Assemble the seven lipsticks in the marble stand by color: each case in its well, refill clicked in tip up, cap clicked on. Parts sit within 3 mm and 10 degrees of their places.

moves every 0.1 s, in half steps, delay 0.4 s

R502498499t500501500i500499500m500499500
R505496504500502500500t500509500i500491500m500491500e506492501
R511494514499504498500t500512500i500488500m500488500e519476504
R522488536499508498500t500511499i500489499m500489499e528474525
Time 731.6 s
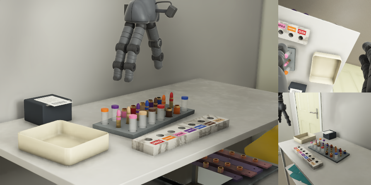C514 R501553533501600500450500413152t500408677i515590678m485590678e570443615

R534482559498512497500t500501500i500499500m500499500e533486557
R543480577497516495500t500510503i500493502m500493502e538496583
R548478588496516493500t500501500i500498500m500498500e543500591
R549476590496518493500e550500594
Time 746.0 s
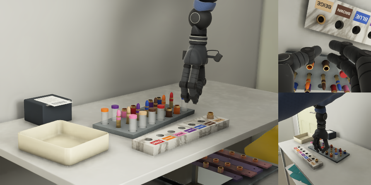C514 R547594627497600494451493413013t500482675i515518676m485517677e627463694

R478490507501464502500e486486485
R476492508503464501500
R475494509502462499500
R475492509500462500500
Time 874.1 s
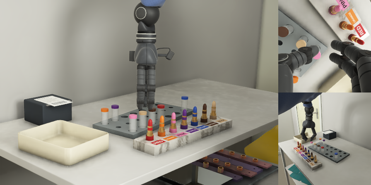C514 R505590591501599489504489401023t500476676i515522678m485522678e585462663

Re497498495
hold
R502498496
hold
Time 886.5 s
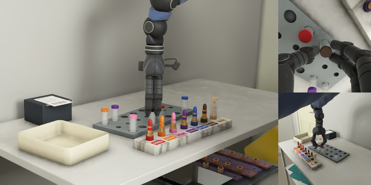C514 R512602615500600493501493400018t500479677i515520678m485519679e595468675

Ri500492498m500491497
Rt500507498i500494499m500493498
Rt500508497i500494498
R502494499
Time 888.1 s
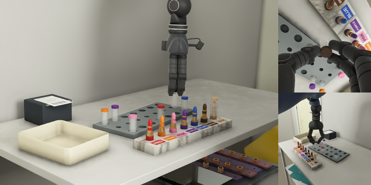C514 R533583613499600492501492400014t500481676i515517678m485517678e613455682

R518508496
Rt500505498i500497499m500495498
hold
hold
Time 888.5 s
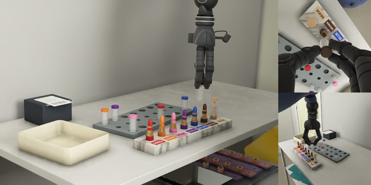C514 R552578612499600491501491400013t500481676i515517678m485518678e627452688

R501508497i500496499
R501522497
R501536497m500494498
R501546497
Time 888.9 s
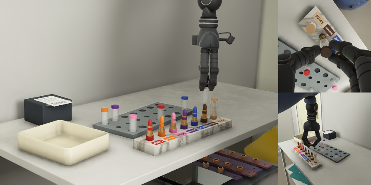C514 R554579611500600491500491400014t500481676i515518678m485518678e628453689

R501540497t500506498
R502528496e492518505
R502514496e498508504
R501508497
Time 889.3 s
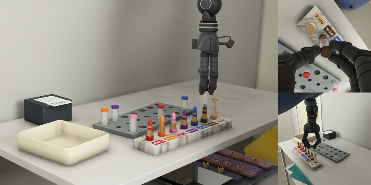C514 R554584611500600491500491400014t500481676i515518678m485518678e626456689

R501508497
R502510499
R502514499
R501518497
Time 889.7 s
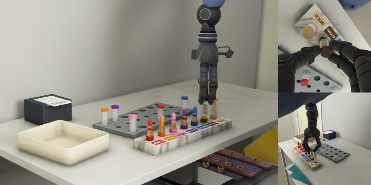C514 R555591611500600491500491400014t500481676i515518678m485518678e623459690

R501514497t500506498i500495498
R501514497t500507497i500494498m500493498
R501514497t500509497i500493498m500492498
Rt500510496i500492497m500490497
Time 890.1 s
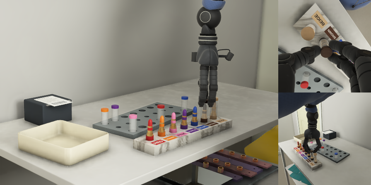C514 R555593611500600491500491400014t500481676i515518678m485518678e622461690

R503504498t500512496i500490497m500489497
R503498498t500513495m500488496
R502494496i500489497
R502488496
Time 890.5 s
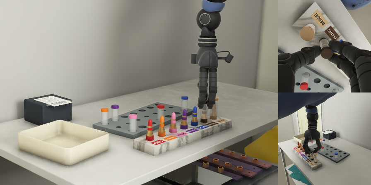C514 R554594611500600491500491400012t500483675i515517677m485517678e622462691

R502482496i500490496
R501478497t500508498i500494498m500492498e509490499
Rm500493498e507490500
hold
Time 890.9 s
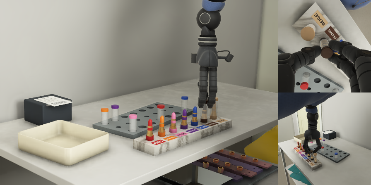C514 R554594611500600491500491400012t500482675i515517678m485517678e622462691

R501496497t500507497i500495498m500494498
Ri500496498
R501498497t500505499i500497499m500496499
R501508497t500502500i500499500m500499500
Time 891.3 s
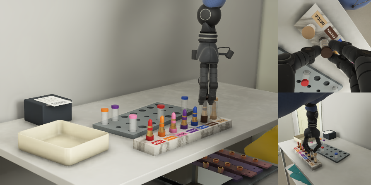C514 R555591611500600491500491400013t500482676i515517678m485517678e623459690

R501516497t500499500i500501500m500501500
R501516497t500498500i500502500m500502500
R502510496t500497500i500503500m500503500
R501508494t500496500i500504500m500504500
R501508494t500495500i500505500m500505500
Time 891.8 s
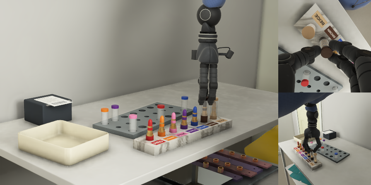C514 R555592611500600491500491400014t500481677i515518678m485518679e623460690

Rt500496500
hold
R501484497
R500466500
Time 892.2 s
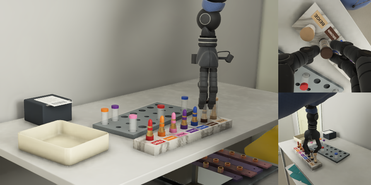C514 R555595611500600491500491400020t500478677i515521678m485521679e621462690

R498454508e527476502
R495452522e534478505
R486468549e537492514
R481488575t500501500i500499500m500498500e540506522
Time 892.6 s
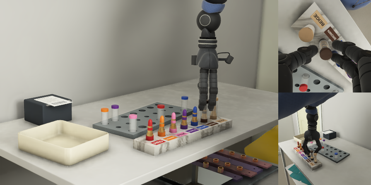C514 R555595611500600491500491400028t500474677i515524678m485525679e621462690

R476506590503500501500t500504499i500497499m500496499e534514524
R475514596t500501500i500499500m500498500e530518521
R475516596t500501500i500499500m500499500
R474516594503500501500
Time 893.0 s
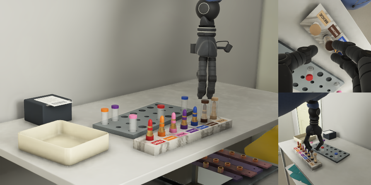C514 R553586617500600491500491400028t500474677i515525678m485525679e628457691

R476516590i500499500e518546529
R480516581504500500500e513550528
R487518558
R490518532
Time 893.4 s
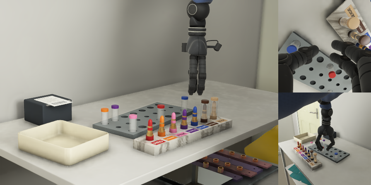C514 R548589637500600491500491400024t500476676i515523678m485522678e635461696

R496510512
hold
hold
hold
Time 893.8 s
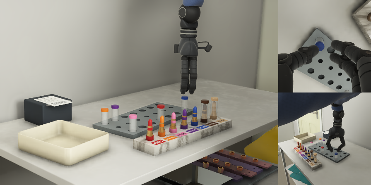C514 R544593654501600492501492400023t500476676i515522678m485522678e638468700

R501506497
R501516497
R501524497
R501526497
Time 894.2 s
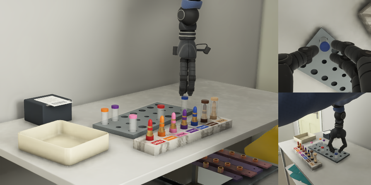C514 R543595656500600493501493400023t500476676i515522678m485522678e637469701

R501522497
R501512497
R501504497
hold
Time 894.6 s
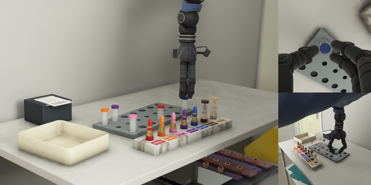C514 R544598656501600493501493400023t500476676i515522678m485522678e636471701

Rt500504500i500496500m500495500
R501498497i500495500m500494500
Rt500505500i500495500
Rt500503499i500497499m500496499
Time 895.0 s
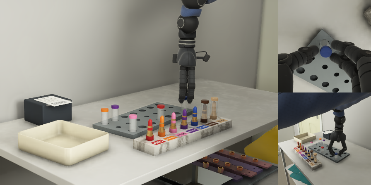C514 R543602656500600493501493400023t500476676i515522678m485522678e636473702

Rt500510496i500493497m500492496
Rt500514494i500491496m500489495
Rt500511495i500493497m500491496
Rt500509497i500494498m500492498
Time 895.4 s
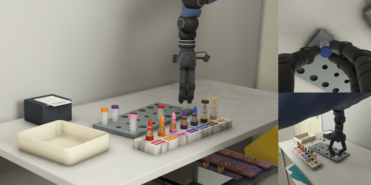C514 R543602656500600493501493400016t500480677i515518678m485518679e635473702

Rt500509497i500493498
Rt500510497m500491497
R501494497
R501478497t500509497m500492497
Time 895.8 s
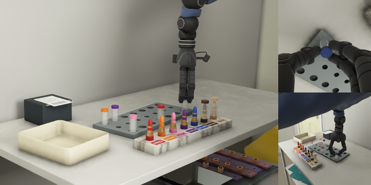C514 R543602656500600493501493400013t500481675i515517677m485517678e635473702

R501460494i500494498e510480496
R502446473t500508497m500493497e505474492
R503442448i500495498e497470488
R505450421500500500500m500493498e484472482
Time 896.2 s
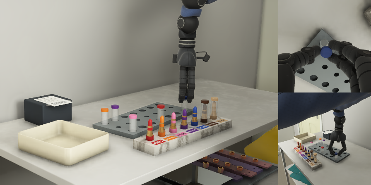C514 R543601656500600493501493400013t500481676i515517677m485517678e636473702

R505458402t500507497e473476479
R506466393e464480476
R505468391497500499500t500508497i500494498m500492497e461482475
R505470391t500510496i500493498m500491497e460484473
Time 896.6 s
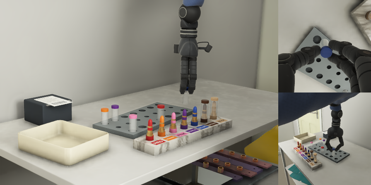C514 R544591649500600493501493400013t500481676i515517677m485517678e636468700

R506468393497500499500t500512495i500492497m500490496e459482472
R507472394497500499500e458484470
R505474402t500511496e461484472
R505486426497500499500i500491497m500490496e467496478
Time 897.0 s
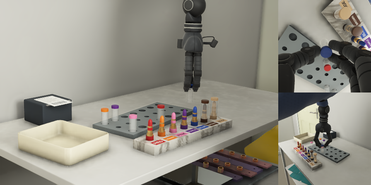C514 R544584627500600493501493400013t500481676i515517677m485517678e629462694

R504498453t500512495e479504489
R502504477
Rt500508497i500495498m500493497
R501498497
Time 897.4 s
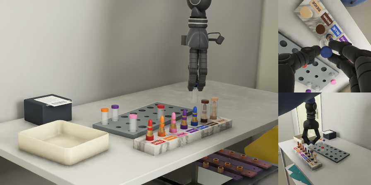C514 R545579606499600492500492400013t500481676i515517677m485517678e619457687

hold
Rt500509497i500494498m500492497
R501508497i500493498
R502520499
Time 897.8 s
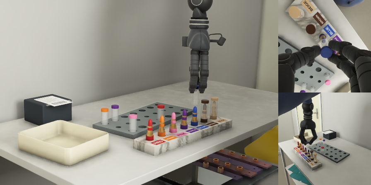C514 R546579602500600491500491400013t500481676i515517677m485517678e616457685

R502536499
R499546498
R499540498e487526506
R501526497e492516503
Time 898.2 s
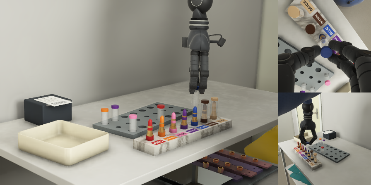C514 R546581602500600491500491400013t500481676i515517677m485517678e616457685

R502514496
R502508496
R501508497
R499510498
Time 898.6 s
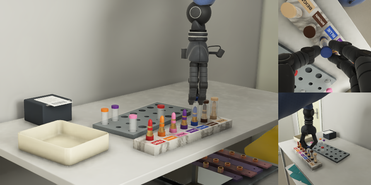C514 R545589603500600491500491400013t500481676i515517677m485517678e612463686

R501514497
R501516497
R502514499
R502514499t500510497
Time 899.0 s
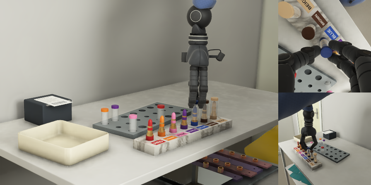C514 R545592602500600491500491400013t500481676i515517677m485517678e611464686

Rt500511496i500492497m500490497
Rt500513495i500490497m500488497
R502506496t500514495
R502500496t500514495i500489497m500487496
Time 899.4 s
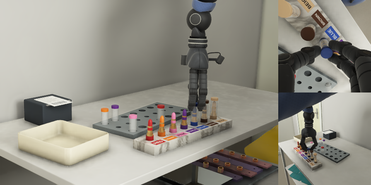C514 R545594602500600491500491400012t500482675i515517677m485517677e611466686

R503494498i500489496
R503490498
R502484496t500513495i500490497m500489496
R501480497t500508497i500494498m500492497
R501484497t500507497i500495498m500493497
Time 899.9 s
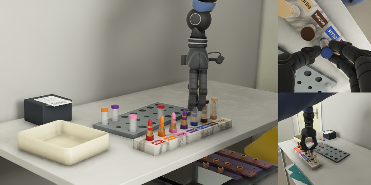C514 R545594602500600491500491400012t500482675i515517677m485517678e611466686

Rm500493498e503494501
Ri500495498
hold
hold
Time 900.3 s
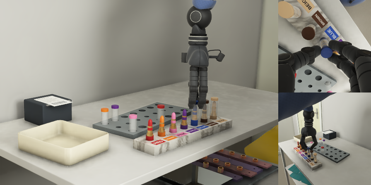C514 R545591602500600491500491400012t500482676i515517678m485517678e612465686

hold
R501506497t500506498i500496499m500495498
R501514497t500502499i500499499m500498499
R501514497t500499500i500501500m500501500
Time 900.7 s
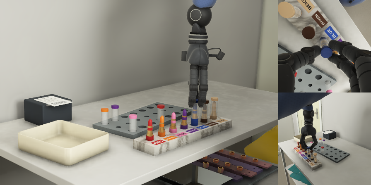C514 R545591602500600491500491400013t500481676i515517677m485517678e612464686

R501510497t500498500i500502500m500502500
R502508496t500497500i500503500m500503500
R502508496t500496500i500504500m500504500
R500506496t500496500i500504500m500504500
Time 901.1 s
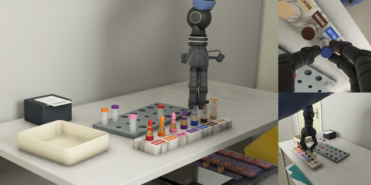C514 R545593602500600491500491400014t500481676i515518677m485518678e611465686

R500498496m500504500
R501480497
R499462498i500501500
R483454503500498500500t500499501e511476495
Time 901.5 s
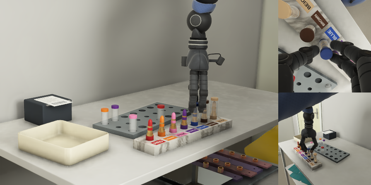C514 R546595602500600491500491400022t500477676i515521677m485521678e610466686

R462458507500496500500e500478488
R430476516500494500500e480490479
R404494525502492499500t500501500m500499500e464500476
R394504531502490499500t500504499i500498500m500497499e450510470
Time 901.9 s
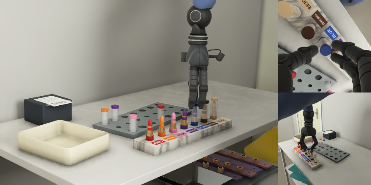C514 R545590602500600491501491400026t500475676i515523678m485524678e611465686

R391504530503488501500t500502500i500499501m500498500e447510465
R391506530502488503500t500504499i500498500m500497499e445510461
R391506530502488503500t500499500i500499500m500499500
R391506530504488502500t500499500
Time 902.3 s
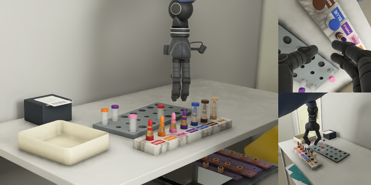C514 R529587607501600491506491401027t500475677i515524678m485524678e607461681

R390508529504488502500
R395510528502490503500m500501500e441518447
R404514527502492503500
R433518518502494503500
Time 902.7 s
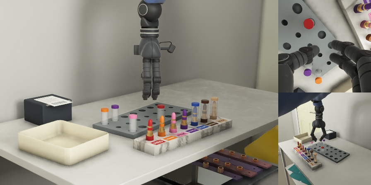C514 R506588614502600491514491401022t500477676i515522678m485522678e596463673

R461522510502496503500
R486516504
hold
R501498497
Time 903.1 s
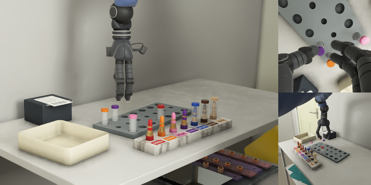C514 R485591620503600492521492403023t500476676i515522678m485522678e583466662

hold
hold
R501506497
R501516497
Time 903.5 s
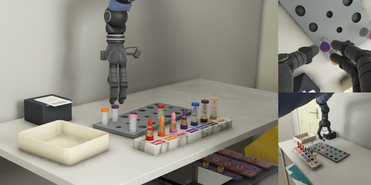C514 R482594621501600493522492403023t500476676i515522678m485523678e580469660

R501524497
R501526497
R501522497
R501514497
R501504497
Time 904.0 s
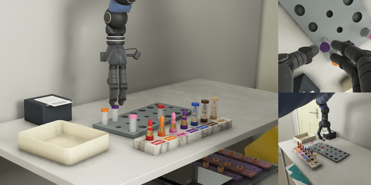C514 R482596621501600493522493403023t500476676i515522678m485523678e579471660

hold
Rt500504500i500496500m500497500
R501498497i500495500m500496500
Rt500505500
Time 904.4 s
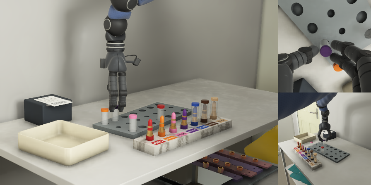C514 R482601621501600493522493403023t500476676i515522678m485523678e578474661

Ri500497500m500496500
Rt500507497i500495498m500496498
Rt500514494i500489496m500490496
Rt500517493i500487495m500488496
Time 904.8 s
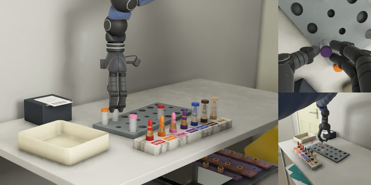C514 R482602621501600493522493403017t500479676i515519678m485520678e578474661

Rt500514494i500488495m500489496
Rt500514494i500488495m500488496
Rm500489496
R501494497t500513495i500489496
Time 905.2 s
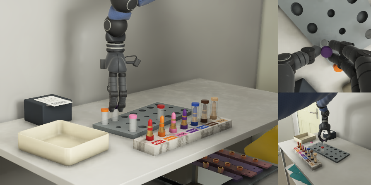C514 R482602621501600493522493403013t500482676i515517678m485518677e578474661

R501480497
R505464497e502478492
R520450490e513468499
R538446478502502499500
